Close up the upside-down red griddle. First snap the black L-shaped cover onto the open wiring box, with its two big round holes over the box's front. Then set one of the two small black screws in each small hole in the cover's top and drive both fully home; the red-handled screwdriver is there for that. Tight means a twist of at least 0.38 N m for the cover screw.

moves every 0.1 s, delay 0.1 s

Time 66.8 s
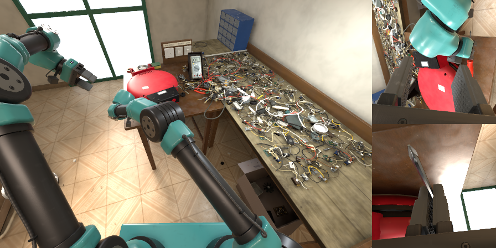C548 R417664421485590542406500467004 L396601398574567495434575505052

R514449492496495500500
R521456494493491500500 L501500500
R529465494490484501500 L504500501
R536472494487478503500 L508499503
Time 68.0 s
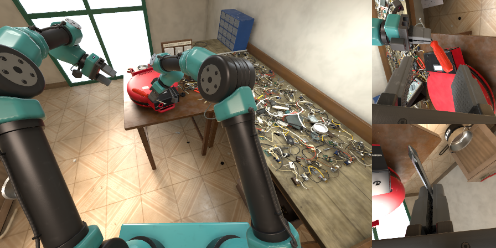C548 R457628412433574497469469410004 L419598405574567495433574505052

R534492499518489523500 L533496510
R531493499519493521500 L534496511
R528494500519495520500 L537496511
R521496501515497515500 L537499510
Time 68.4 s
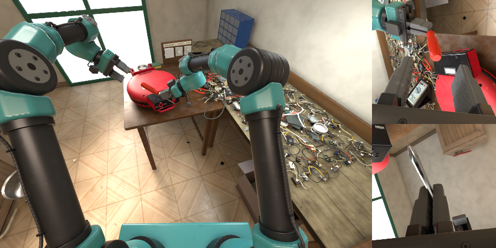C548 R471624411413548503490489401004 L434596410574567495433574505052

R513498501510499509500 L534502508
R506499500505500504500 L530506506
L526510503
L518510501
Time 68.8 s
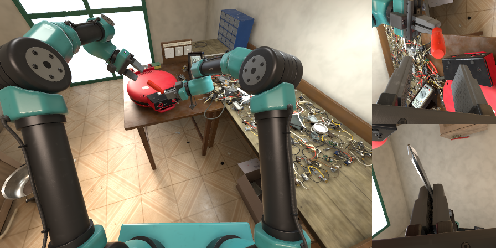C548 R476623411407537507492501400004 L448598413574567495433574505052

L510508500
L504504500
hold
L500500500
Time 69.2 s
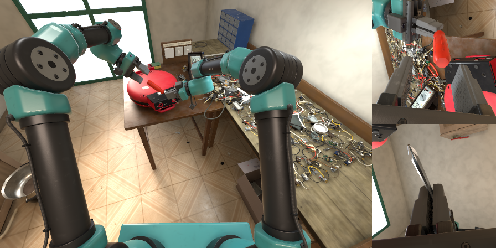C548 R476623411407537507493501400004 L452601413574567495433574505052

hold
L500500500500500500494
L501503499
L502506499499500500500
L505512499498501500500
L509517498
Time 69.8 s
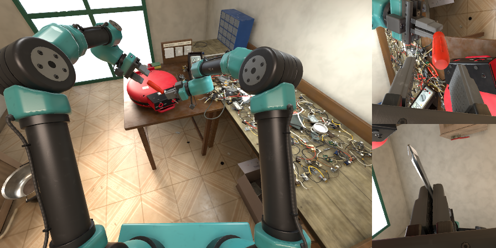C548 R476623411407537507493501400004 L453602413574567494433574505046

L513518498499501500500
L516517498
L518518498
L517515498
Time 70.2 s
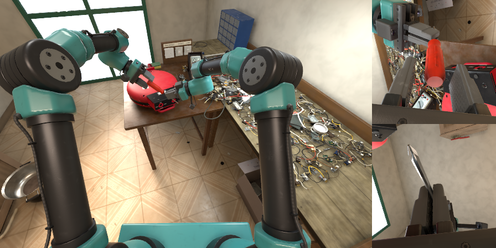C548 R476623411407537507493501400004 L458610412574567492433574504046

L513511498
L508507499
L504504500
hold
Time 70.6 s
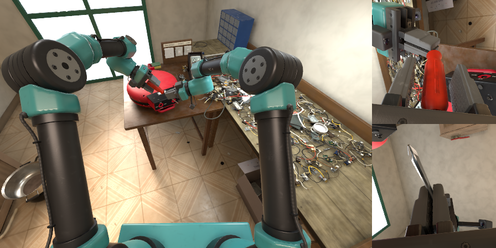C548 R476623411407537507493501400004 L464615411574567492433574504046

hold
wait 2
L501501500
L502502500
L503503499500501499500
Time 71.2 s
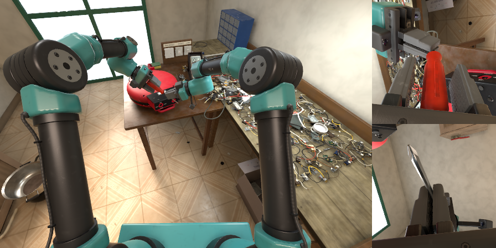C548 R476623411407537507493501400004 L465615411574567492433574504046

L503504499
L504504500
L500500500
hold
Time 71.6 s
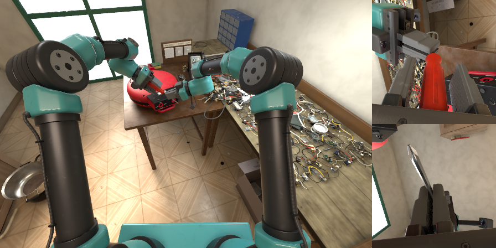C548 R476624411407537507492500400004 L466617411575566492434575505046

hold
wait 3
L500500500500500500460
L500500501500500500460
L500500501500500500460
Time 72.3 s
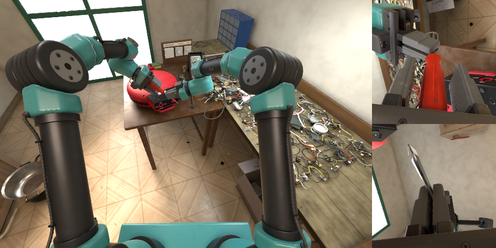C548 R476623411407537507492501400004 L465616411575566491434575505045

L500500500500500500464
hold
hold
hold
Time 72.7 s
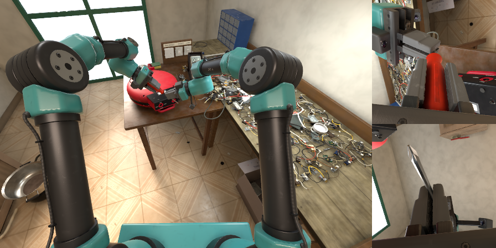C548 R476623411408537507493501400004 L465616411575566492434575505021

hold
R500501500500500500526
R501501499
R504500499
R508497499
R515494499
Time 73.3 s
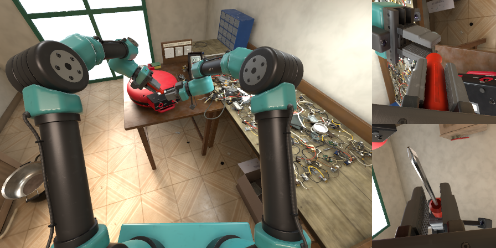C548 R476623411408537507493501400023 L465616411575566491434575505021

R522491498
R529489495 L499499502501501502500
R532488491 L498497505503503505500
R533490487 L495495510505507509500
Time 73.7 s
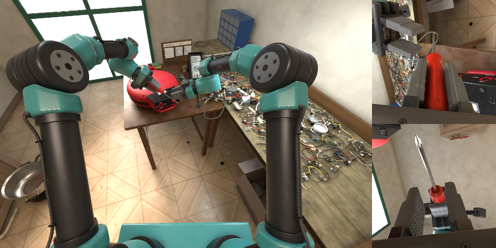C548 R486620410408537507492501400030 L465616412574567491433574506021

R533491485 L492494515506510513500
R529491485 L490493519507512517500
R526492486 L489493522509513520500
R518495489 L488495524510513521500
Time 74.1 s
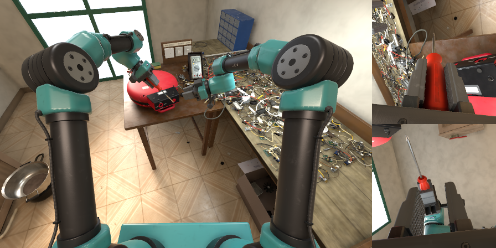C548 R500616404408537508492501400030 L462614418559580489423560522021

R511498494 L487497524509512521500
R504499497 L487500525509512522500
L488502524508512522500
L488503523508510520500
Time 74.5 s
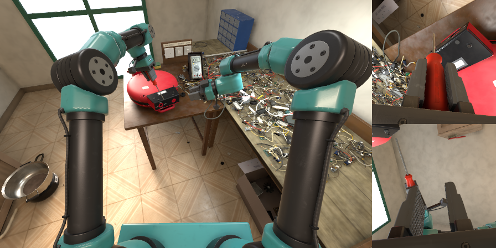C548 R505614400408537507492501400030 L456612428529595492415529544021

L489504520507508517500
L492503514505506513500
L496502509503503508500
hold
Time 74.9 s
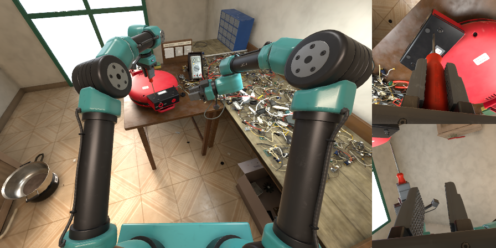C548 R505614400408537507493501400030 L452614437503600499417503556021

L499500501500501501500
hold
L500500500500500500500
L500500500500496500500
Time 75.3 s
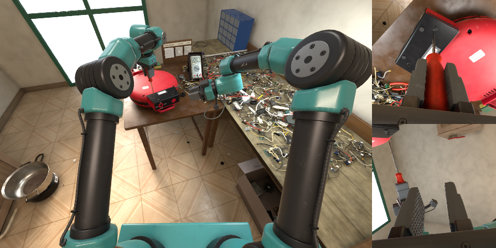C548 R505614400408537507493501400030 L451614438500600500418500558021

L500500500500478500500
L500500500500460500500
L500500500500451499500
L500500500500448499500
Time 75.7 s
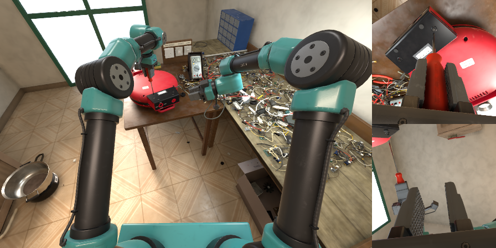C548 R505614400408537507493501400030 L451614438500600500404500529021

L500500500500447499500
L501500500500447499500
L500500500499447499500
L500499500499447499500
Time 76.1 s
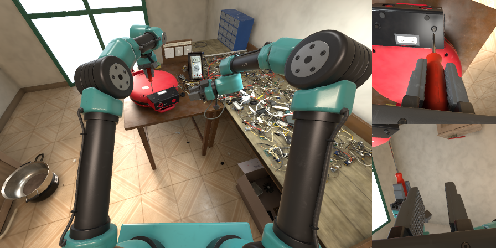C548 R505614400408537507493501400030 L451614438500600501412500452021

L500500500500447500500
L500500500500447500500
L500500500500447499500
L500499500500446499500
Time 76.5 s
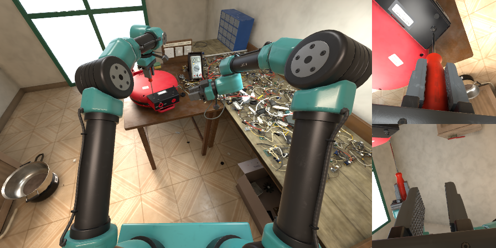C548 R505614400408537507493501400030 L451614438500600500474500403021

L500500500500448499500
L500501500499449500500
L500501500499454500500
L500500500500472500500
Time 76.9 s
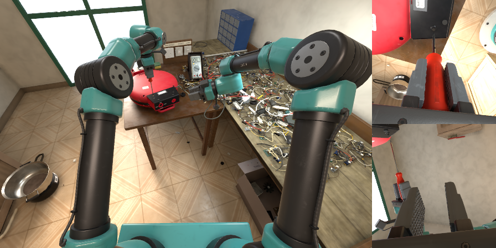C548 R505614400408537507493501400030 L451614438500600500551500414021

hold
L500500500
L500500500500500500500
hold
L500500500
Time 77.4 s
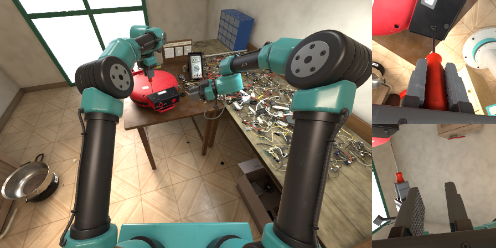C548 R505614400408537507493501400030 L451614438500600500571500429021

L501501500
L501502501
L501503502
L501504502
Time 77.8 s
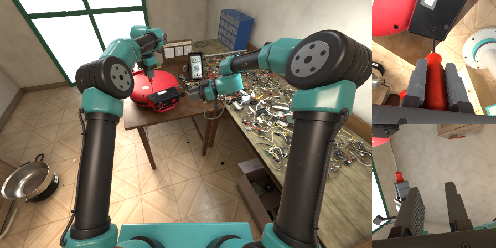C548 R505614400408537507493501400030 L451615438500600500571500429021

L501504501500501499500
L501503501
hold
hold
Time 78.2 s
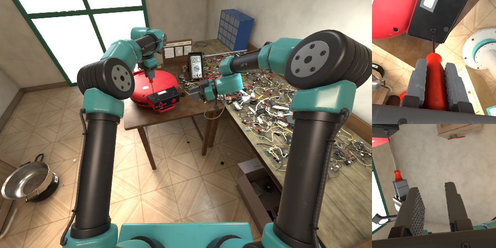C548 R505614400408537507493501400030 L452616439501600500570500429021

hold
L499501500
L499503500
L498505500
L499507500
L500507500
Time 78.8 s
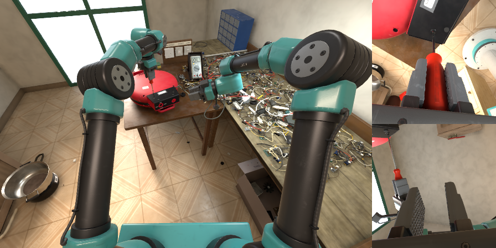C548 R505614400408537507493501400030 L451618439501600500570500429021

L500509500
L500512501499503500500
L500514501499516500500
L501515499500530501500
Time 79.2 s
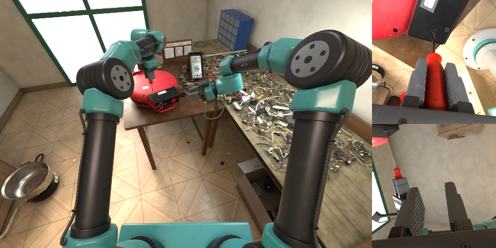C548 R505614400408537507493501400030 L451618439501600500569500427021

L502516499500536501500
L501516499500537501500
L500516499500536500500
L500516499500537500500
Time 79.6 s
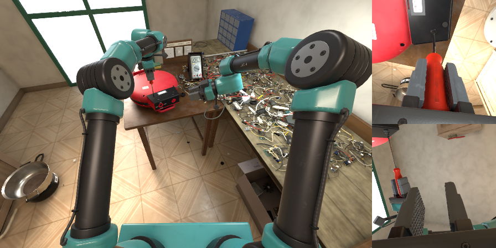C548 R505614400408537507493501400030 L451618438500600501527501404021

L501517500499537501500
L500517500499537501500
L501516500499537501500
L500516499500537501500
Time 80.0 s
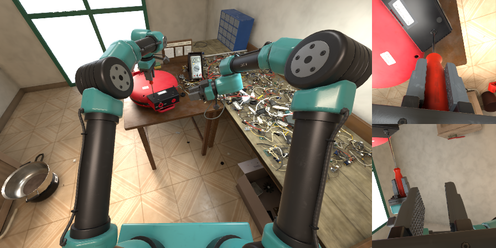C548 R505614400408537507493501400030 L451618438501600501473501404021

L500516499500536501500
L499516500499536500500
L500516500499537501500
L500516499500537501500
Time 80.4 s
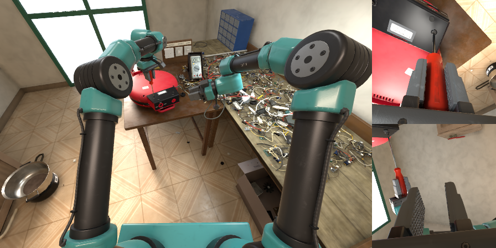C548 R505614400408537507493501400030 L451618438501600500427501432021

L498516499500537500500
L498516501499537500500
L499516501499536501500
L499516500500536501500
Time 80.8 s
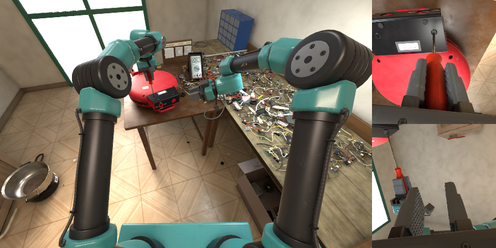C548 R505614400408537507493501400030 L451618438501600501402501480021

L500516500500537501500
L499516500500537501500
L499516500500537501500
L499516500500537501500
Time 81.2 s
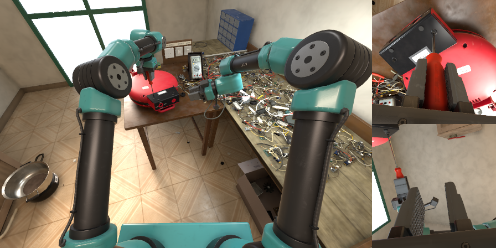C548 R505614400408537507493501400030 L451618437500600501406500534021

L499517502499537501500
L500517502499536501500
L500516501500536501500
L500516501500537501500
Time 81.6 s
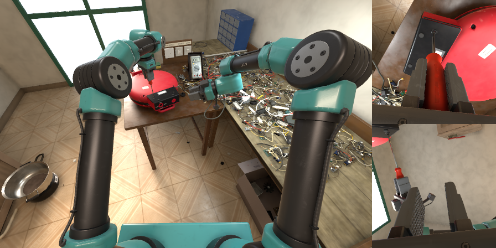C548 R505614400408537507493501400030 L450618438501600500437500578021

L500516501500537501500
L500516501500536501500
L500516501500537501500
L499516502499537500500
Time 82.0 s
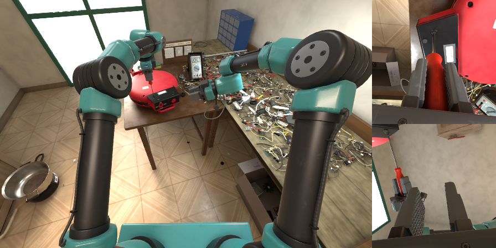C548 R505614400408537507493501400030 L450618438500600501486499599021

L500516502499536501500
L500516501500537501500
L501516501500537501500
L501516501500537501500
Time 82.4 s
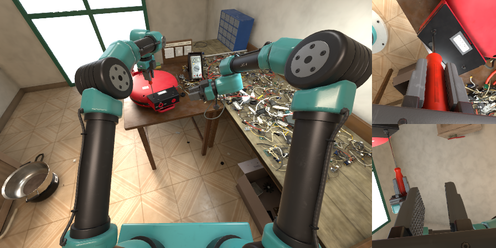C548 R505614400408537507493501400030 L450618438500600501540499592021

L501516501500537501500
L500516501500533500500
L500516502499520500500
hold
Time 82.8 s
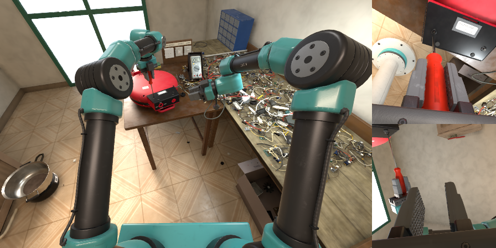C548 R505614400408537507493501400030 L450618439501600501581499559021

L500516501
hold
hold
L500507501
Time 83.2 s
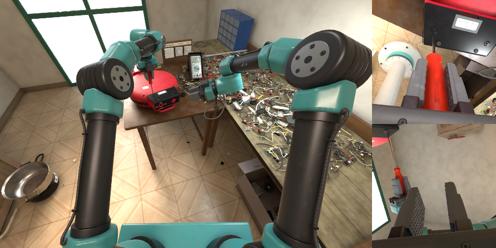C548 R505614400408537507493501400030 L450618439501600500584499554021

L501499500500497501500
L499497499500479500500
L499497499500459500500
L499499500499450500500
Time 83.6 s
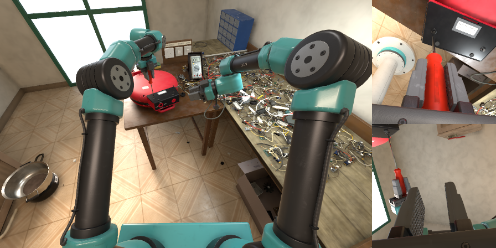C548 R505614400408537507493501400030 L450617439501600500570500571021

L501499499499449500500
L499500498500449499500
L499499498500448499500
L500499499499448500500
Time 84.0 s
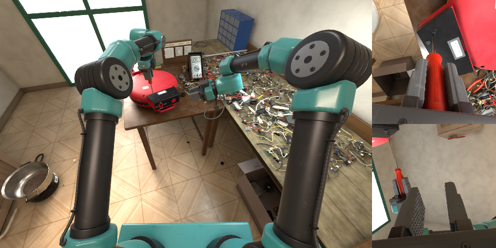C548 R505614400408537507493501400030 L450617438501600500500500600021

L501500499499448500500
L502500498500449500500
L500499498500449499500
L501499500499449499500
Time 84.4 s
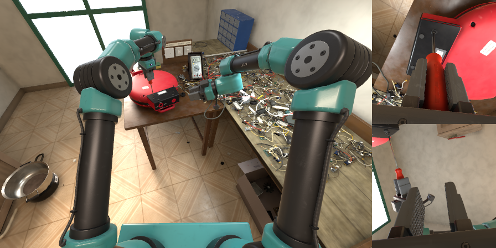C548 R505614400408537507493501400030 L450617437500600500430500571021

L500500500499448499500
L502500499500449500500
L502499499500448500500
L503500502499449500500
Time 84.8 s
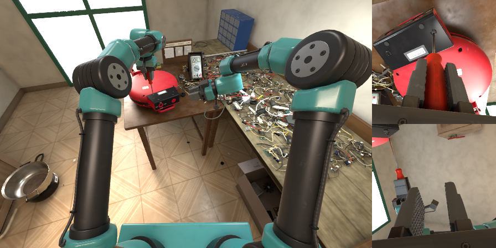C548 R505614400408537507493501400030 L451617437500600500400500501021

L501500502499449499500
L500500500500449499500
L501499500500449500500
L502500502499449500500
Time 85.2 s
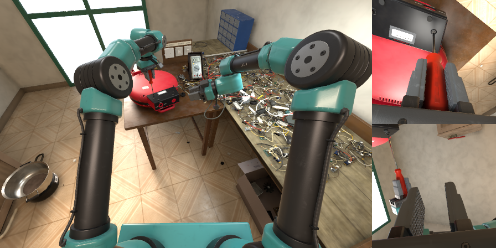C548 R505614400408537507493501400030 L451617438501600500428501430021

L501500502499449500500
L499500500500448499500
L499500501500448499500
L500500501500448500500
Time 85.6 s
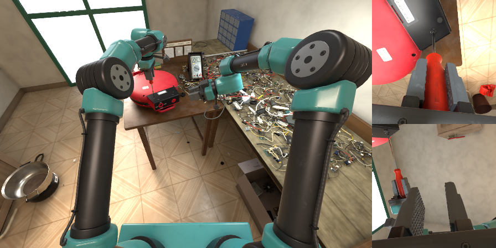C548 R505614400408537507493501400030 L451617438501600500498500400021

L500500502499449500500
L500500501500450500500
L500507501500465500500
L500513500500487500500
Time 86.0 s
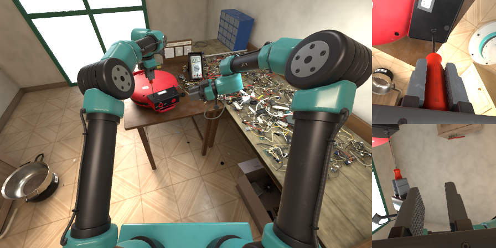C548 R505614400408537507493501400030 L451618439500600500566500425021

L500513500
hold
hold
hold
L500514501499510500500
